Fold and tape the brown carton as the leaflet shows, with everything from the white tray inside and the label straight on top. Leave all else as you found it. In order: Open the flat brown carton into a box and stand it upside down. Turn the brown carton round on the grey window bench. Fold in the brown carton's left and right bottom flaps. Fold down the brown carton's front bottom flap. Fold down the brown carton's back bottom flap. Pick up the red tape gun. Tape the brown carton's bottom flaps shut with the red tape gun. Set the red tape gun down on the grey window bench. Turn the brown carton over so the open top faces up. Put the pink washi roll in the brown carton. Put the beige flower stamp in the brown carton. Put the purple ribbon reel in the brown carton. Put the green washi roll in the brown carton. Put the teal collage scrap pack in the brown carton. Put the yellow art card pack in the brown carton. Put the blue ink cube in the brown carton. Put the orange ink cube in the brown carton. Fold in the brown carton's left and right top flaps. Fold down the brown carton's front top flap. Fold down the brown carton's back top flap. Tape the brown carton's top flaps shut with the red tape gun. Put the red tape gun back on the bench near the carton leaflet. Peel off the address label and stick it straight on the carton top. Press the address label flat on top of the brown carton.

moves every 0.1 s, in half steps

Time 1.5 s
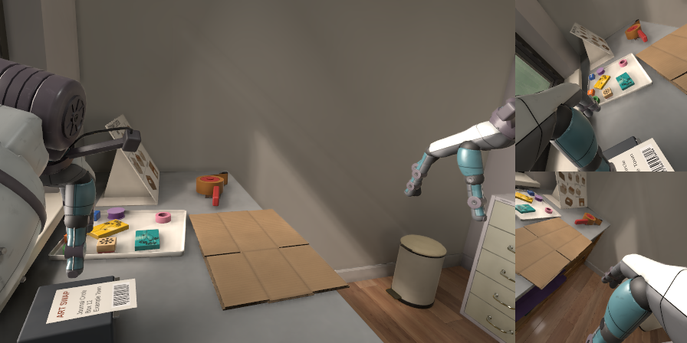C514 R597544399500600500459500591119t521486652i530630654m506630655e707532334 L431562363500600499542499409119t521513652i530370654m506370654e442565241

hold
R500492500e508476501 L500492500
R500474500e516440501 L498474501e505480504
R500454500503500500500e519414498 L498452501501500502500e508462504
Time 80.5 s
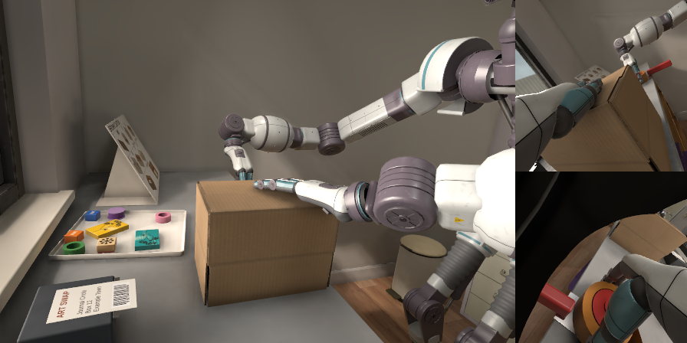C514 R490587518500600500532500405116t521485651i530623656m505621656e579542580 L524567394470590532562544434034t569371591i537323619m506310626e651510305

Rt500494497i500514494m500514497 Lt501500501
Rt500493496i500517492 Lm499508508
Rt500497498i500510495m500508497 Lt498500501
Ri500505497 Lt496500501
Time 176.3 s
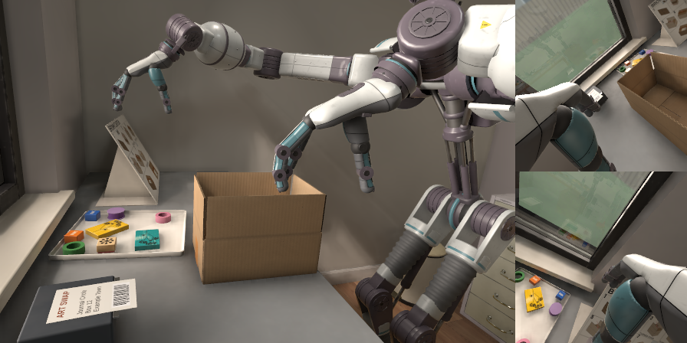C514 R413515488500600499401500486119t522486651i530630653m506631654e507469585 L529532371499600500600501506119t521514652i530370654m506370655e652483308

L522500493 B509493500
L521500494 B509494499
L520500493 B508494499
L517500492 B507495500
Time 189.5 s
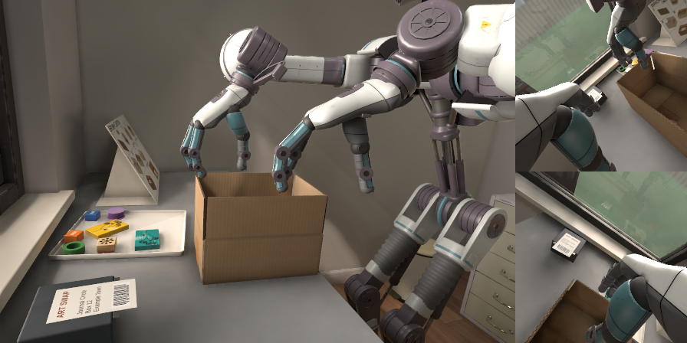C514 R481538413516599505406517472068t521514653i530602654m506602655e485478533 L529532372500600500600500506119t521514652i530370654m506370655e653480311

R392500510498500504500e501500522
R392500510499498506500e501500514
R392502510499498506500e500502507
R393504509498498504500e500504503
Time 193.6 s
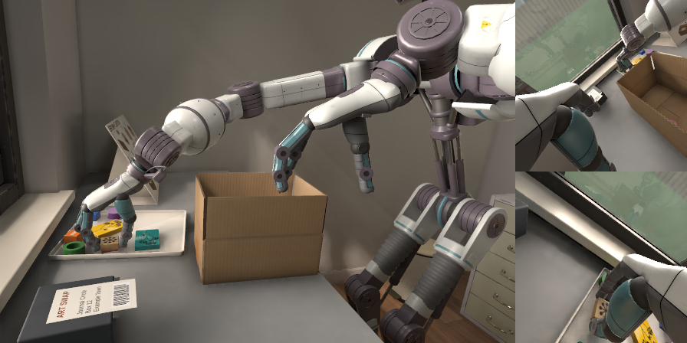C514 R416589420500600500405500469036t522527653i530582655m506585654e489505528 L529532371500600500600500506119t521514652i530370654m506370655e653480311

R508408501e489452521
R518406501500500497500e489448521
R528400504501502494500e490446523
R538400504502502493500e492450519
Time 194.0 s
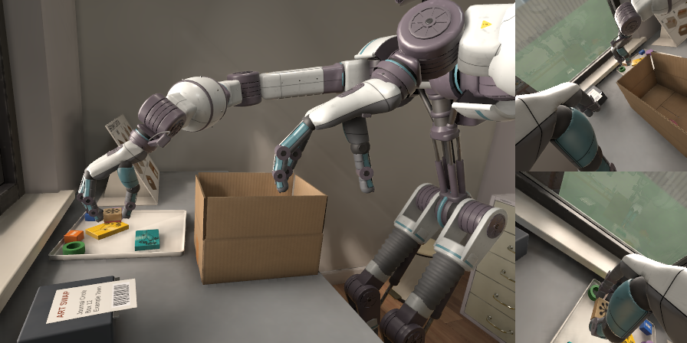C514 R419569420501600500404501471036t522527653i530582655m506585654e487495533 L529532372500600500600500506119t521514652i530370654m506370655e653480311

R547402502504502492500e495448519
R551402504503502490500e495448516
R555406506503502490500e495450516
R560414506503502490500e497456515
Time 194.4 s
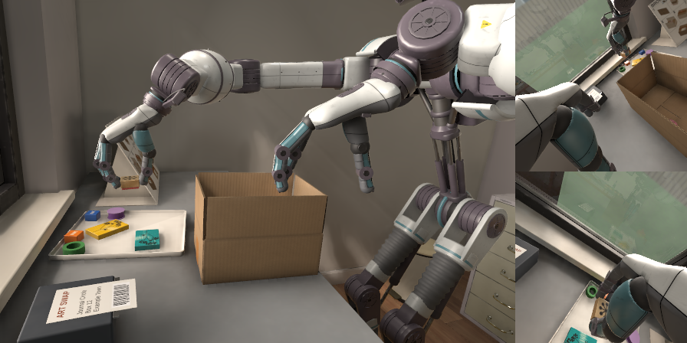C514 R430549421506600501404507472036t522527653i530582655m506585654e486484538 L529532371500600500600500506119t521514652i530370654m506370655e653480311

R570434506504502492500e499466516
R580448506502502493500e501472517
R595474508502502493500e502484519
R604490511502502493500e502492519
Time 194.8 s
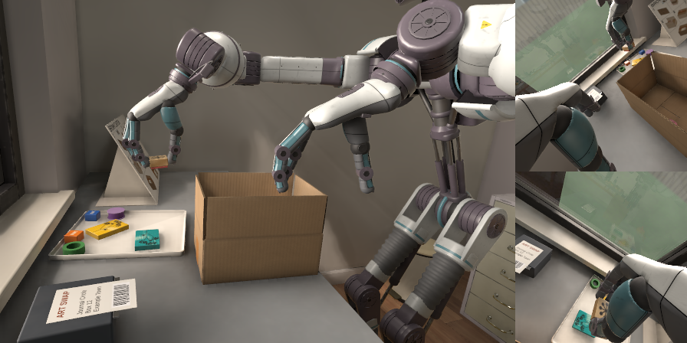C514 R447538423511599503404511473036t522527653i530582655m506585654e486479542 L529532372500600500600500506119t521514652i530370654m506370655e653480311

R611496510e502496519
R613500509502500496500e501500514
R611500510501500494500e502500509
R611500510502500493500e501500504
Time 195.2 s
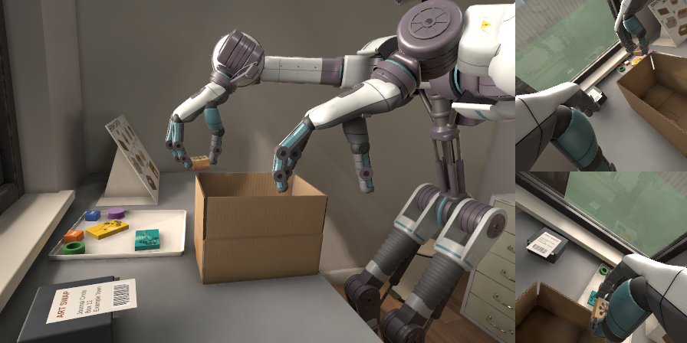C514 R470537425513599503404513474036t522527653i530582655m506585654e486478546 L529532372500600500600500506119t521514652i530370654m506370655e653480311

R611500510e500500497
R613502509504502495500e498502491
R610504509501502494500e499504486
R606510507501500494500e498508481
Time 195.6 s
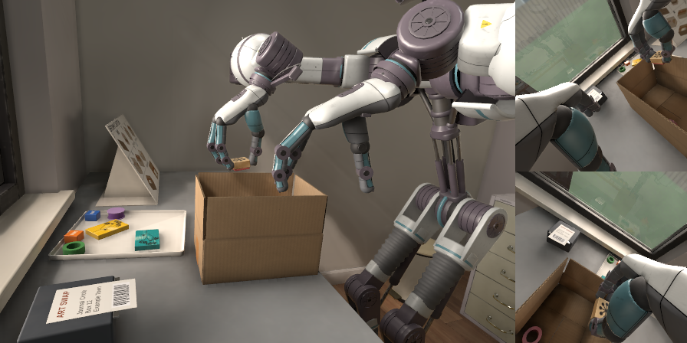C514 R493537428515599504404515475036t522527653i530582655m506585654e486479545 L529532372500600500600500506119t521514652i530370654m506370655e653480311

R589526507502500496500e497516482
R570544506502500496500e498528481
R546570505e502544486
R526588501e504550492
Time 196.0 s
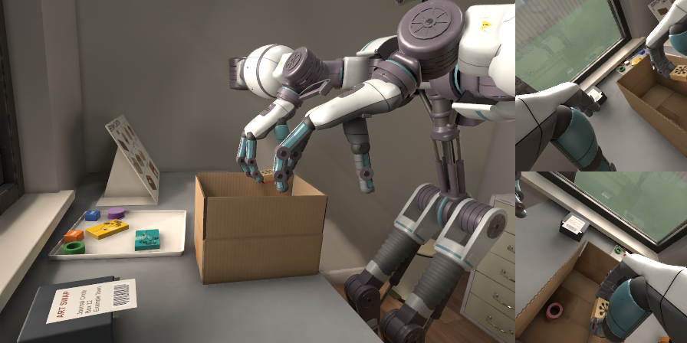C514 R508546429517599504405517475036t522527653i530582655m506585654e486484541 L529532371500600500600500506119t521514652i530370654m506370655e653480311

R510604500500500497500e506556495
R503610500e507560500
R500610500e510560500
R500604500e512558499
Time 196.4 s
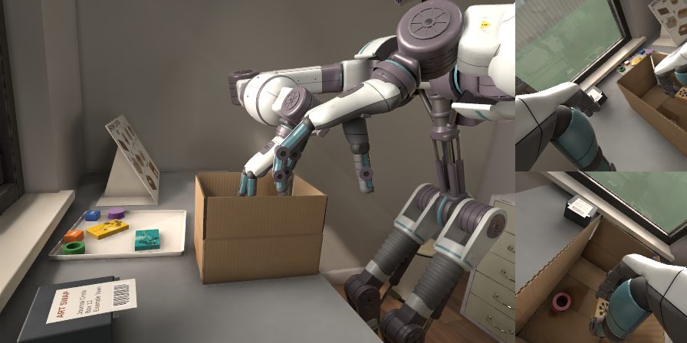C514 R510568429518598505405519475036t522527653i530582655m506585654e487497541 L529532372500600500600500506119t521514652i530370654m506370655e653480311

R500594500e512552499
R501582502e510546500
R500562500e509534498
R500548500e507526500
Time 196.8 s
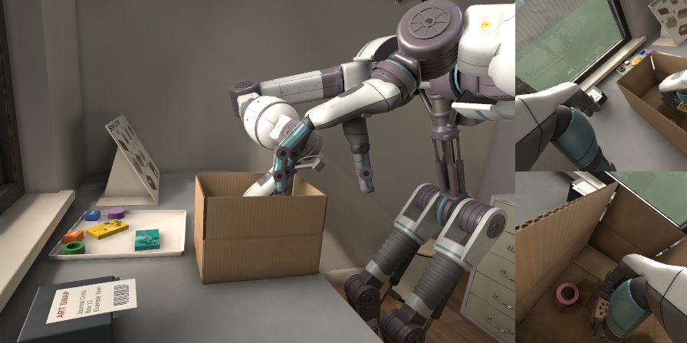C514 R510586429518598505405519475036t522527653i530582655m506585654e490506540 L529532372500600500600500506119t521514652i530370654m506370655e653480311

R500526500
hold
hold
Rt502513498
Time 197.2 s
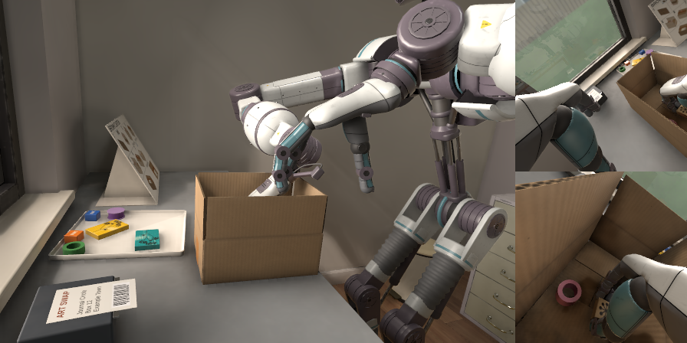C514 R510589429518598505405518475036t522527653i530582655m506585654e490508540 L529532372500600500600500506119t521514652i530370654m506370655e653480311

R500500500t502510498i500493498m500497499
R500498500t500503500i500498500m500499500
Rt499500500i500501500m500501500
R500496500t499499500
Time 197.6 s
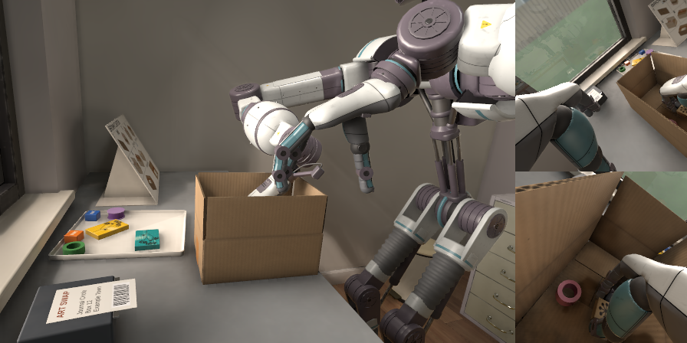C514 R510589429518598504405518475038t522526654i530584655m505586655e490508540 L529532372500600500600500506119t521514652i530370654m506370655e653480311

R500496500i500501500m500501500
R500494500t500499500i500501500m500501500
R500490500t500497500i500503500m500503500
R500472500t500494500i500508500m500507500
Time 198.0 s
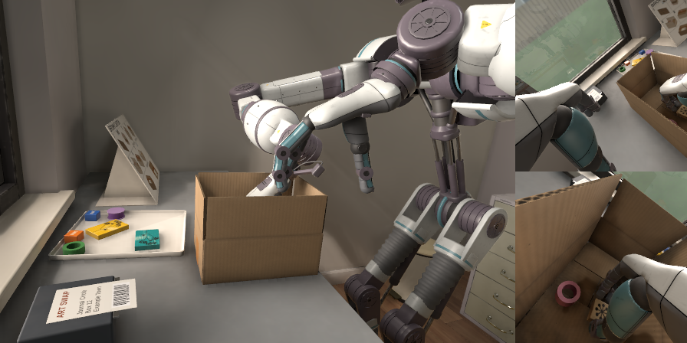C514 R510587429518598504405518475043t521524654i530586655m505588655e490507541 L529532372500600500600500506119t521514652i530370654m506370655e653480311

R500450500t500492500i500512500m500509500e493472500
R500426500t500491500i500513500m500511500e490456500
R500410500t500490500i500512500m500511500e488448501
R500396500m500508500e488444501
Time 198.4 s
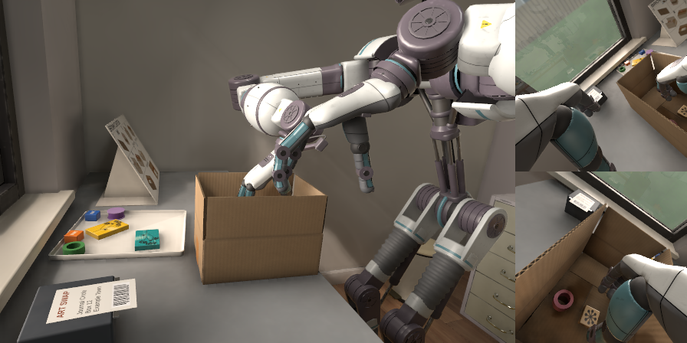C514 R510571429518598504405518475068t521513654i530602655m505602655e488499541 L529532372500600500600500506119t521514652i530370654m506370655e653480311

R500392500t500496500e490442500
R497388500t500499500e492438499
R494392502e493438500
R482408506e496446511
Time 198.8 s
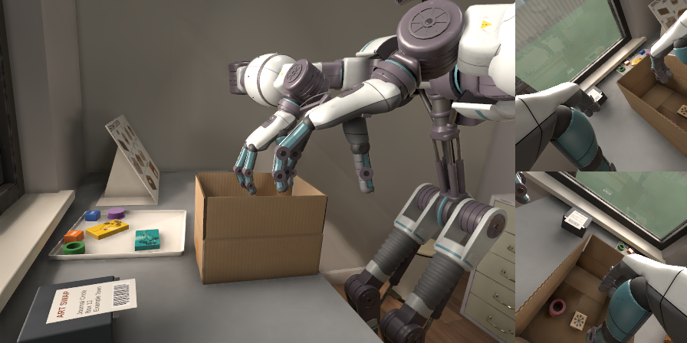C514 R509548430518598504405518475073t521511654i530604655m505604655e486487542 L529532372500600500600500506119t521514652i530370654m506370655e653480311

R464426512501500502500e500456523
R440448521e503466540
R421470528500498503500e508478550
R406488535500498503500e511490560
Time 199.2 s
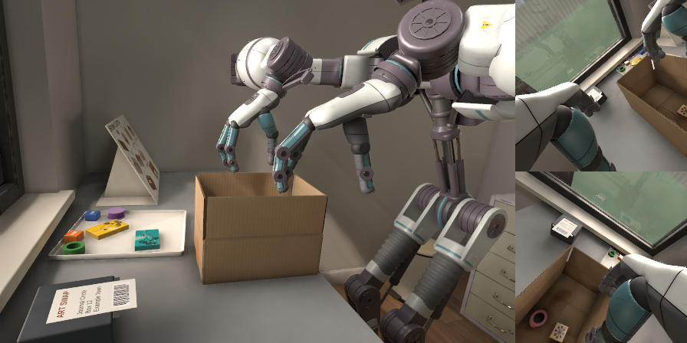C514 R496538434516599504405516474073t521511654i530604655m505604655e487479549 L529532371500600500600500506119t521514652i530370654m506370655e653480311

R397494536498498504500e512494559
R395498538498500504500e513498556
R395500538499500506500e512500549
R395496538499498506500e513498543
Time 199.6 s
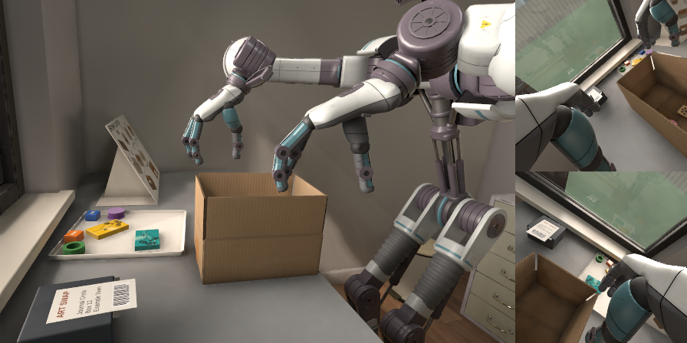C514 R473538442513599504405514474073t521511654i530604655m505604655e489478561 L529532372499600500600501506119t521514652i530370654m506370655e653480311

R397502536498498504500e512500539
R398508535498498504500e511504534
R401520536499498506500e509510528
R403532534498498507500e508516524
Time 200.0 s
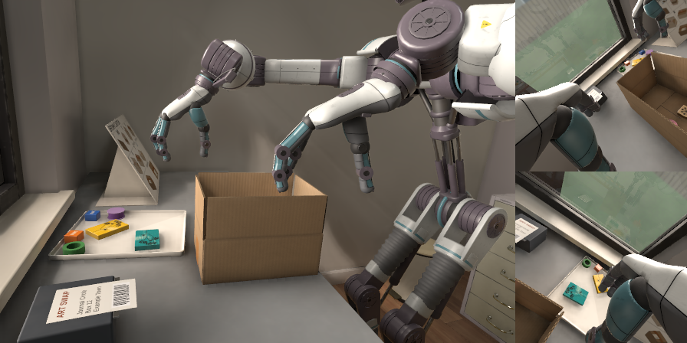C514 R452540449511599503405511472073t521511654i530604655m505604655e491479568 L529532372500600500600500506119t521514652i530370654m506370655e653480311

R404544533498498507500e507522520
R409550532498498507500e506524511
R412556533498500507500e506524511
R410558531498500507500
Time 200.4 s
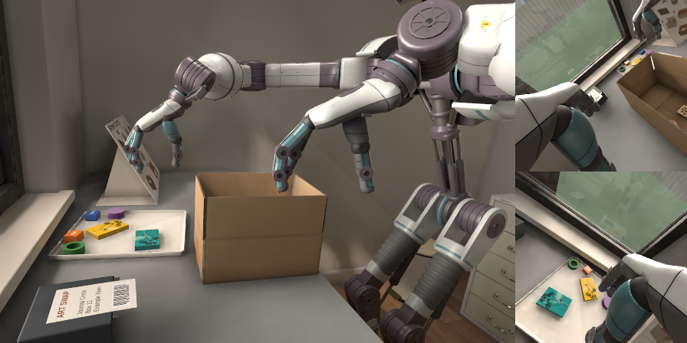C514 R432550456507600502405507471073t521511654i530604655m505604655e492483570 L529532372500600500600500506119t521514652i530370654m506370655e653480311

R409558532498498507500
R410556531498498507500
R413560531498498507500
R420564527498498507500e499526486
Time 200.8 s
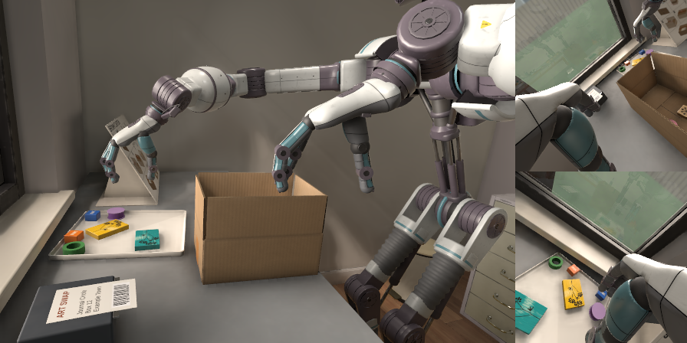C514 R413562463503600501405504469073t521511654i530604655m505604655e493490569 L529532372500600500600500506119t521514652i530370654m506370655e653480311

R431570522498498507500e498528484
R449580516498498507500e499536483
R469590512e501544482
R484556502
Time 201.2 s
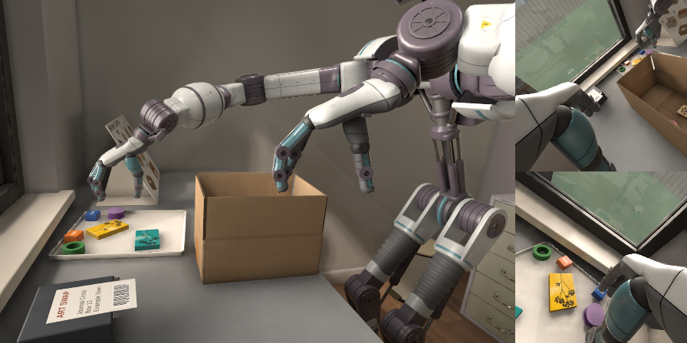C514 R402578466501600500405501468073t521511654i530604655m505604655e492496566 L529532371500600500600500506119t521514652i530370654m506370655e653480311

R498524497
R502502496
hold
hold
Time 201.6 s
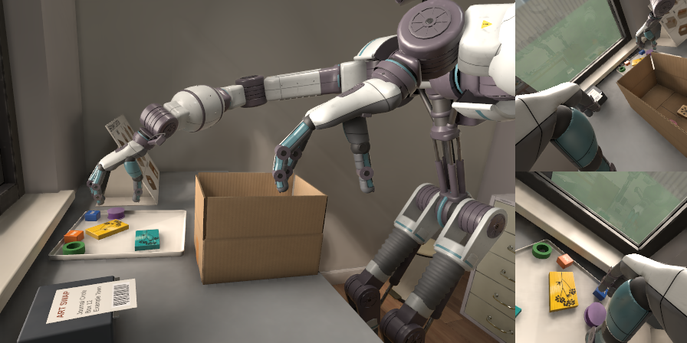C514 R402579466500600500405500468073t521511654i530604655m505604655e492498565 L529532372500600500600500506119t521514652i530370654m506370655e653480311

hold
hold
hold
R502500499
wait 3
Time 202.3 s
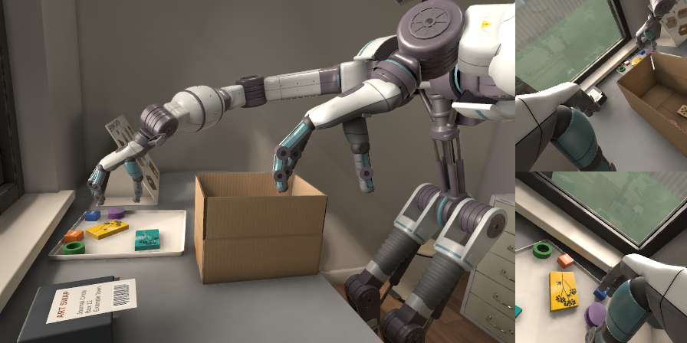C514 R402580466500600500405500468073t521511654i530604655m505604655e493498565 L529532372500600500600500506119t521514652i530370654m506370655e653480311

R494516502
R490532503
R494540502
R498534501
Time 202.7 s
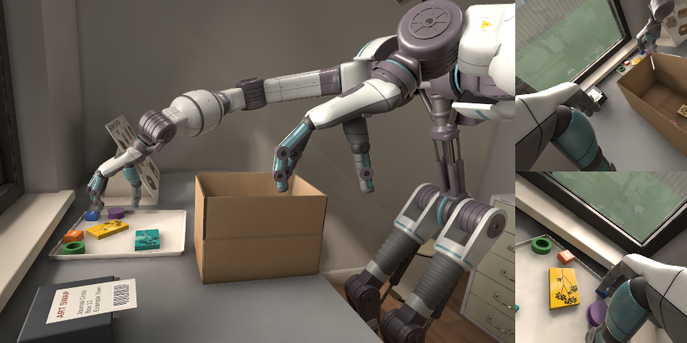C514 R401585466500600500405500468073t521511654i530604655m505604655e493501563 L529532371500600500600500506119t521514652i530370654m506370655e653480311

R504524502
R510516503
R508514504
R504516502
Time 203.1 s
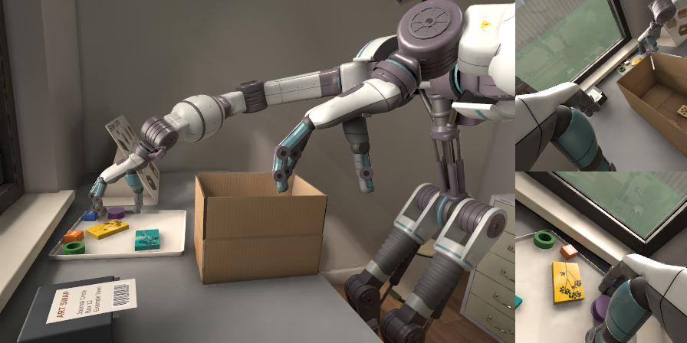C514 R403589467500600500405500468073t521511654i530604655m505604655e493503564 L529532372500600500600500506119t521514652i530370654m506370655e653480311

R500512500
Re498494497
Rm501501500
hold
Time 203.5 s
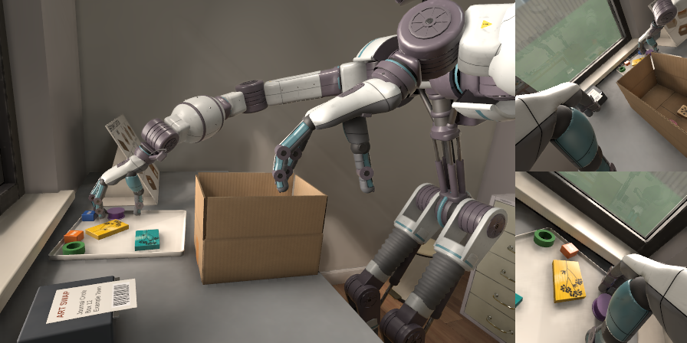C514 R403590467500600500405499468073t521511654i530604655m505604655e493503563 L529532372500600500600500506119t521514652i530370654m506370655e653480311

Rt500501500m500498500
Rt500504500i500497500m500495500
hold
Rt500504500i500497500m500495500
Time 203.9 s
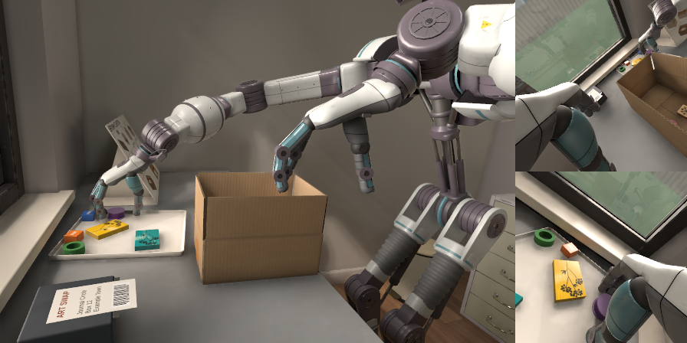C514 R403591467500600500405500468067t521513654i530602655m506601655e493503563 L529532372500600500600500506119t521514652i530370654m506370655e653480311

Rt500504500i500496500m500495500
Ri500495500m500495500
Rt500504500i500495500m500495500
Rt500504500i500494500m500495500
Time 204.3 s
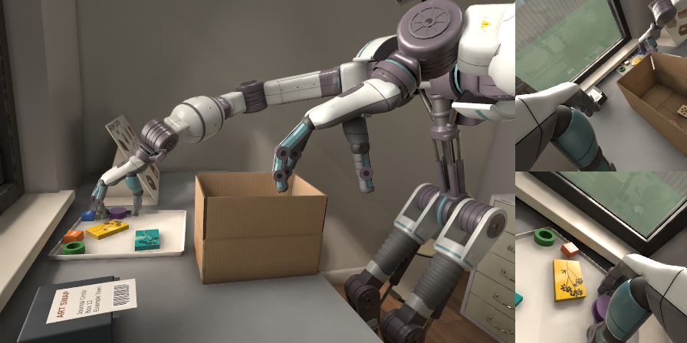C514 R403591467500600500405500468058t521517654i530597655m506595655e493503563 L529532372500600500600500506119t521514652i530370654m506370655e653480311

Rt500504500i500494500m500495500
Rt500504500i500493500m500495500
Rt500504500i500493500m500495500
Rt500505500i500493500m500495500
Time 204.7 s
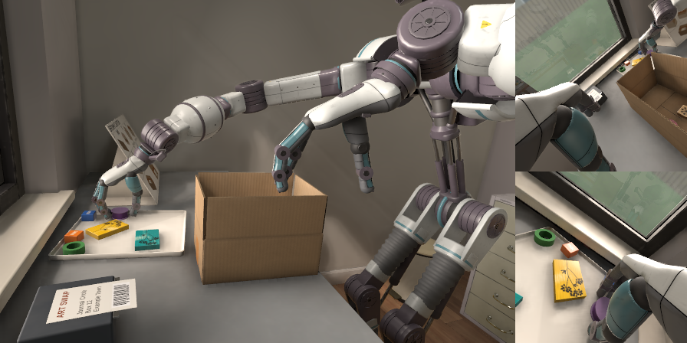C514 R403591467500600500405500468047t522522654i530590655m506589655e493503563 L529532372500600500600500506119t521514652i530370654m506370655e653480311

Rt500505500i500492500m500495500
Rt500506500i500492500m500495500
Rt500501500i500492500m500499500
Ri500492499
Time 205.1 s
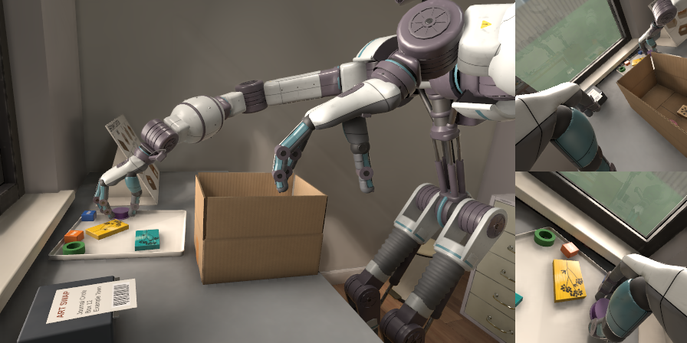C514 R403591467500600500405500468036t522526654i530579655m506585655e493503563 L529532372500600500600500506119t521514652i530370654m506370655e653480311

Rt500505499i500497499m500498499
Rt500511498i500496498m500496499
Rt500513498
Rt500510498i500495499m500496499
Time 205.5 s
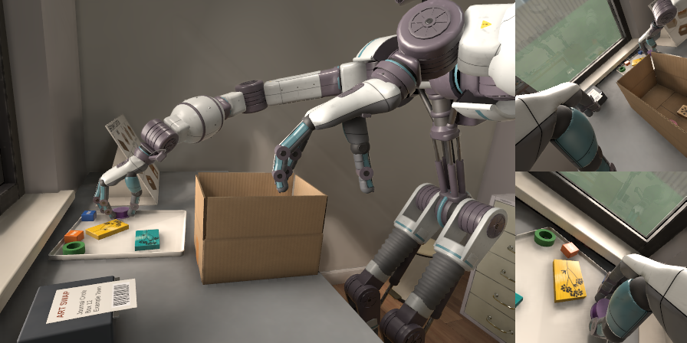C514 R403591466500600500405500468033t522528653i530577655m506584655e493503563 L529532371500600500600500506119t521514652i530370654m506370655e653480311

hold
hold
Rm500495498
hold
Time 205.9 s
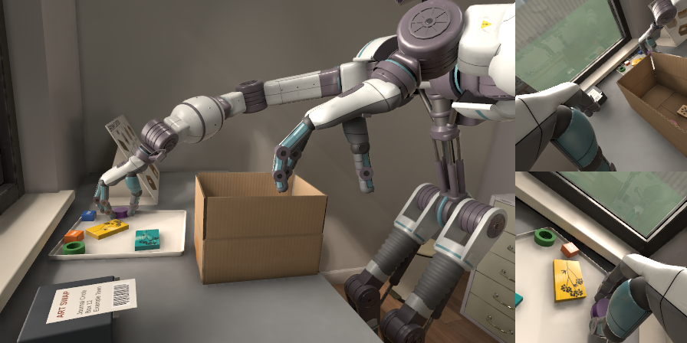C514 R403591466500600500405500468031t522529653i530576655m505584655e493503563 L529532371500600500600500506119t521514652i530370654m506370655e653480311

R500498503
hold
hold
hold
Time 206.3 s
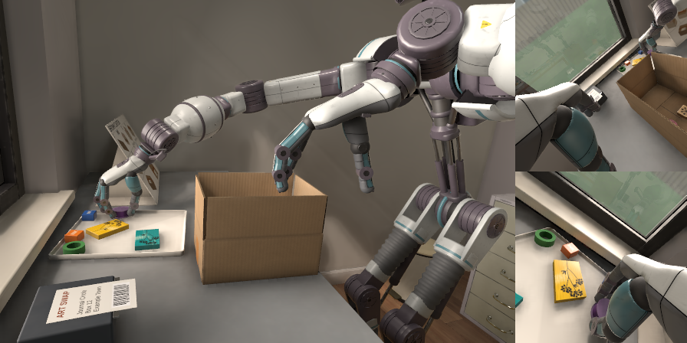C514 R403590467500600500405500468031t522529653i530576655m505584655e493503563 L529532372500600500600500506119t521514652i530370654m506370655e653480311

R500466500
R503434498
R514412492
R530414487502500499500e497458515
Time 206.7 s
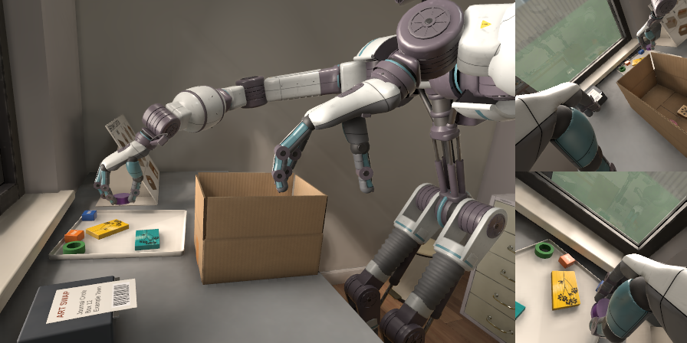C514 R405577466500600500405500468031t522529653i530576655m505584654e493499566 L529532372500600500600500506119t521514652i530370654m506370655e653480311

R545412476502502496500t500510499i499495498e497452515
R557418469t500511499i499494498m501495499e495460506
R570424464502502493500t501512498e496466505
R574422461501502494500i500494498m501494498e496464501
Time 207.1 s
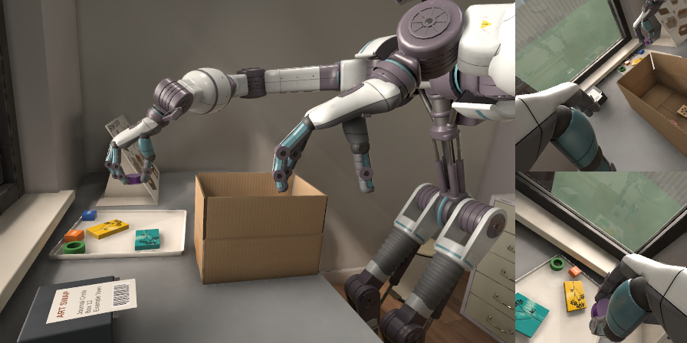C514 R417560459503600501405503470031t522529653i530576655m506584655e492490569 L529532371500600500600500506119t521514652i530370654m506370655e653480311

R577426459502502493500e494464495
R578426457502502493500e492466486
R580428456502502493500e493466488
R580434456501502494500e491468479
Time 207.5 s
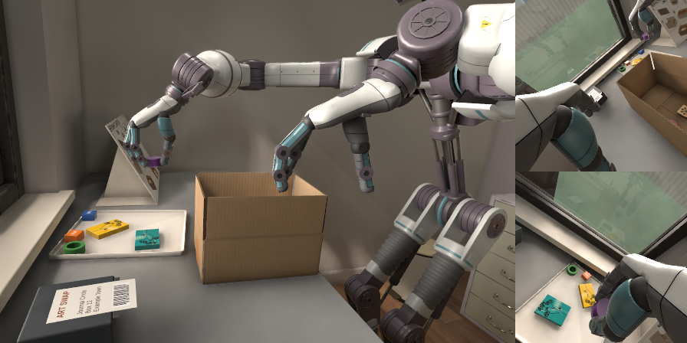C514 R434544451506600501404506471030t522529653i530576654m506584655e491483568 L529532372500600500600500506119t521514652i530370654m506370655e653480311

R584448455502502496500e491474475
R589462452502502496500e490480470
R595478450501502494500e489490466
R600490446e488496459
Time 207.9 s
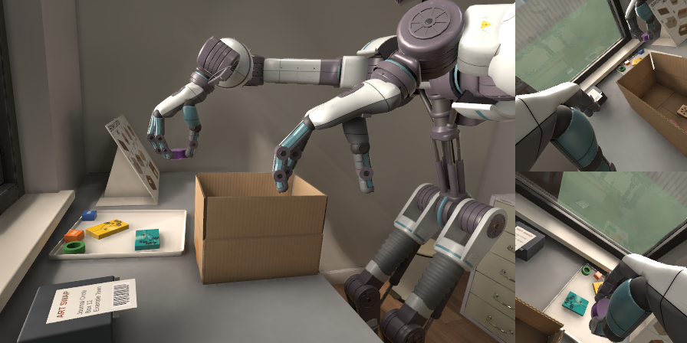C514 R453537441508600502404508473030t522529653i530576654m506584655e490479563 L529532372500600500600500506119t521514652i530370654m506370655e653480311

R603498446502500496500e487498454
R603500446502500496500e487498447
R601502448502502496500e488500441
R601500445e488500436
